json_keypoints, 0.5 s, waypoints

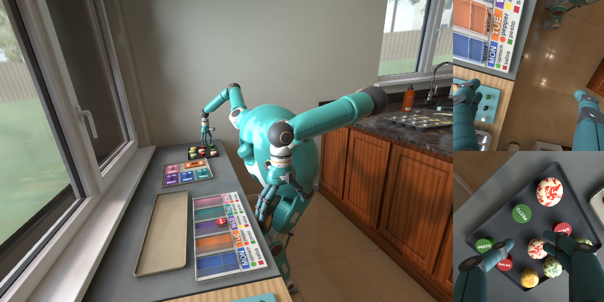R 195 -652 81, 3 2 -100, 73 69 4, 46, tips 0 -32 146, 12 31 147, -12 31 147. L 252 483 192, -1 2 -100, -100 -5 1, 126, tips 0 83 141, 12 -82 142, -12 -82 142. Base. Camera 582 982 604, -29 -89 -34, -93 34 -9
{"right": {"points": [191.6, -655.3, 201.0, 170.7, -675.1, 79.9, 219.0, -629.5, 82.4], "thumb": [0.0, -32.4, 145.7], "index": [11.5, 31.2, 146.8], "middle": [-11.5, 31.0, 146.9]}, "left": {"points": [252.9, 480.9, 311.9, 178.8, 479.3, 192.5, 324.8, 486.2, 191.3], "thumb": [0.0, 82.9, 140.8], "index": [11.5, -82.4, 141.6], "middle": [-11.5, -82.3, 141.8]}, "base": [0.0, 0.0, 0.000]}

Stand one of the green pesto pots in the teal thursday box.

{"right": {"points": [140.6, -752.3, 193.1, 120.0, -772.4, 71.9, 167.4, -725.9, 74.4], "thumb": [0.0, -32.4, 145.6], "index": [11.5, 31.0, 146.7], "middle": [-11.5, 31.1, 146.8]}, "left": {"points": [253.0, 480.7, 311.8, 179.0, 479.3, 192.5, 324.9, 486.1, 191.2], "thumb": [0.0, 83.4, 141.3], "index": [11.5, -83.0, 141.4], "middle": [-11.5, -83.0, 141.5]}, "base": [0.0, 0.1, 0.000]}
